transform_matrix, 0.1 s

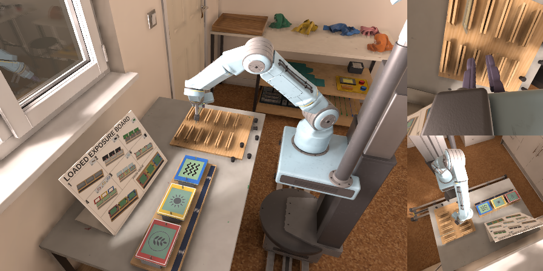R 608 -18 913, 10 -52 -85, -88 -44 16, 18. Base. Camera 238 1016 1665, 24 -72 -65, -95 -31 -1
matrix: 0.462 -0.881 0.104 0.608 -0.732 -0.445 -0.516 -0.018 0.501 0.163 -0.850 0.913; gripper: 0.018
base: 0.000 0.000 0.000

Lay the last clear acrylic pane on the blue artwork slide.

matrix: 0.288 -0.957 0.038 0.628 -0.902 -0.285 -0.324 -0.077 0.321 0.060 -0.945 0.913
